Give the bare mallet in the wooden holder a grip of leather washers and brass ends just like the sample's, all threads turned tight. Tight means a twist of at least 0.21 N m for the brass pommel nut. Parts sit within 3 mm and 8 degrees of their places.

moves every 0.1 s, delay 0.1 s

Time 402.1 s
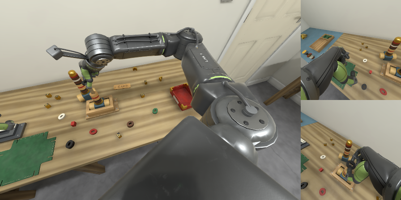C553 R432586332467592479446500584014t517526607i518565608m506545565r490542558l478541552e533551348 L392577284515592536592500461029t516484607i516422607m506457574r490460566l479461560e379549187 E459553

R501518499
R501523499
R501524499
R502523499
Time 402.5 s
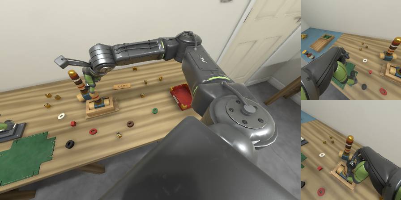C553 R432593332467592479446500584013t517526607i518565608m506545565r490542558l478541552e533554348 L391576284515592536592500461029t516484607i516422607m506457574r490460566l479461560e379549187 E459553

R502516499
R501509499
Rt501502499
Rt501501499m500500499
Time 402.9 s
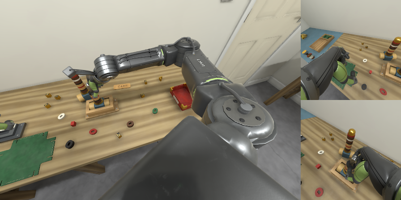C553 R432601332467592479446500584013t517526606i518565608m506545565r490542558l478541552e534559347 L392576284515592536592500461029t516484607i516422607m506457574r490460566l479461560e379549187 E459553

Rt500501499
hold
Ri501496498
Rt500501500i500499500
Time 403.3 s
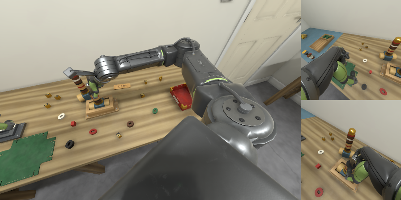C553 R432601332467592479446500584014t518526607i518565608m506545564r490542558l478541552e534559347 L392576284515592536592500461029t516484607i516422607m506457574r490460566l479461560e379549187 E459553

Rt500499500i500501500
Rt500497500i500503500
Rt500494501i500505500
R501499500t498490501i498512499m500499505r500500503l500498502
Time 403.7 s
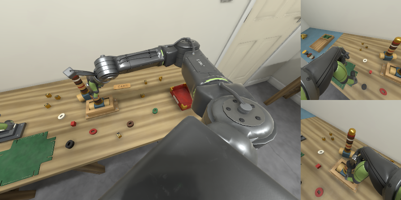C553 R432601332467592479446500584016t518525607i518567608m506545564r490542558l478541552e534559347 L392576284515592536592500461029t516484607i516422607m506457574r490460566l479461560e379549187 E459553

Rt498493500i498509499m500500506r500500504l501498503
Rm500500506r500499503l500499505
Rt500500499m500500505r500500502
Rr500500502l500500503
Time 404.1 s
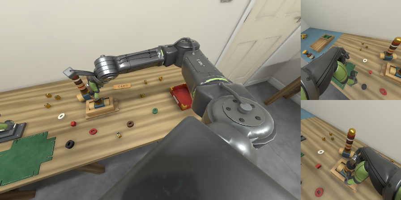C553 R432601332467592479446500584030t516516607i516578607m506544570r490541561l479539556e534559347 L391576284515592536592500461029t516484607i516422607m506457574r490460566l479461560e379549187 E459553

Rm500500502r500500502
Rm500500501r500500502
Rr500500502l501500501
hold
Rr500499501
R502499500t499501500r500499501
R508497503t500503499i501497499r500499500
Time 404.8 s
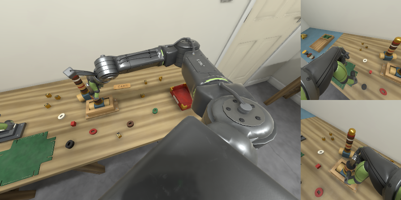C553 R432601332467592479446500584029t517516607i516578607m506544574r490541565l479539559e534559347 L392576284515592536592500461029t516484607i516422607m506457574r490460566l479461560e379549187 E459553

R515496507t500501500i500499500r500500501
R524494512500501500500t500503500i500497500r500500499e527493501
R533494515t500500501i500500501r500500501
R541494517500501500500
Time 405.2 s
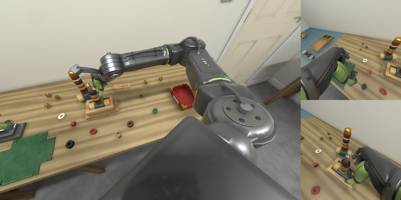C553 R438600335467592479447500585026t516519606i516576607m506544574r490540566l479539559e541557348 L392577284515592536592500461029t516484607i516422607m506457574r490460566l479461560e379549187 E459553

R546496518500502500500t500499500
R549498518500502500500
R551500517500502500500
R551502517500502500500
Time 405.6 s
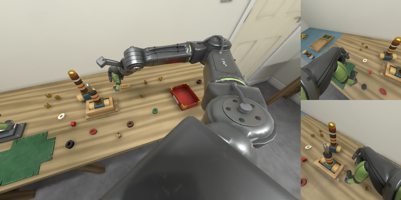C553 R457599344466592480449500586026t516518607i516576608m506544574r490540566l479539559e562556344 L391577284515592536592500461029t516484607i516422607m506457574r490460566l479461560e379549187 E459553

R550503517500502500500
R550504516500502500500
R550504516500503500500
R551505516
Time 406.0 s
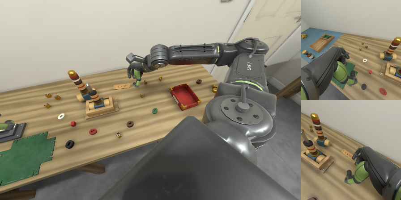C553 R479600352465592481452500588026t516518607i516576608m506544574r490540566l479539559e584553334 L391577284515592536592500461029t516484607i516422607m506457574r490460566l479461560e379549187 E459553

R550506516500502500500
R550506516500503500500
R550506516500503499500e526492469
R550507515500502499500
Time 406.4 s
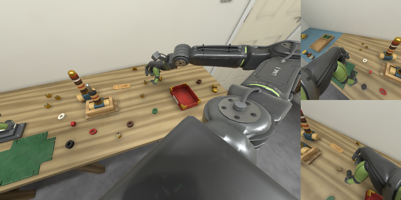C553 R501603359465592483455500589026t516518607i516576608m506544574r490540566l479539559e600548319 L391577284515592536592500461029t516484607i516422607m506457574r490460566l479461560e379549187 E459553

R550507515500502500500
R551508515500503500500
R550508516500503500500
R549509516500502500500e510500480
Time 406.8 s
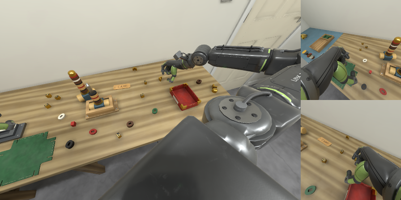C553 R523607367464592484459500591026t516518607i516576608m506544574r490540566l479539559e608545307 L391577284515592536592500461029t516484607i516422607m506457574r490460566l479461560e378549187 E459553

R549510515500502500500e508504483
R549510515500502499500e506506487
R549511515501502499500e505508489
R548512515501502500500e504512492
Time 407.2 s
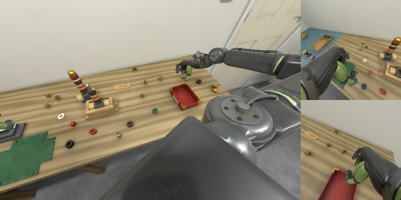C553 R545612374464592485462500593026t516518607i516576608m506544574r490540566l479539559e612545299 L391576284515592536592500461029t516484607i516422607m506457574r490460566l479461560e378549187 E459553

R548513515500502500500e502513497
R546515514500502499500e500514500 Le499501500
R543516513500502499500
R537516511
